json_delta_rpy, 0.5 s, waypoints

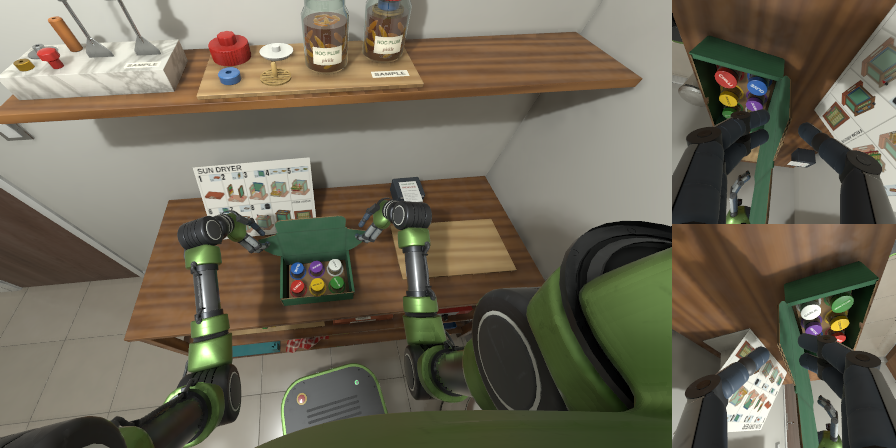R 534 -216 208, 17 47 -87, -94 35 0, 30, tips 0 -24 145, 12 23 147, -12 23 146. L 581 104 208, 3 -50 -87, 100 6 0, 30, tips 0 24 146, 12 -23 146, -12 -23 147. Base. Camera 102 -18 939, 54 -14 -83, -25 -97 0

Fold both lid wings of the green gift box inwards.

{"right": {"position": {"x": 0.6, "y": 6.5, "z": -12.1}, "rotation": {"roll": 0.0, "pitch": -0.1, "yaw": -0.1}, "grip": 0.22, "thumb": {"thumb_x": 0.0, "thumb_y": 2.5, "thumb_z": 0.0}, "index": {"index_x": 0.0, "index_y": -2.5, "index_z": 0.0}, "middle": {"middle_x": 0.0, "middle_y": -2.0, "middle_z": 0.0}}, "left": {"position": {"x": -1.2, "y": -6.6, "z": -12.6}, "rotation": {"roll": 0.0, "pitch": -0.1, "yaw": 0.1}, "grip": 0.22, "thumb": {"thumb_x": 0.0, "thumb_y": -2.9, "thumb_z": 0.0}, "index": {"index_x": 0.0, "index_y": 2.3, "index_z": 0.0}, "middle": {"middle_x": 0.0, "middle_y": 2.3, "middle_z": 0.0}}}
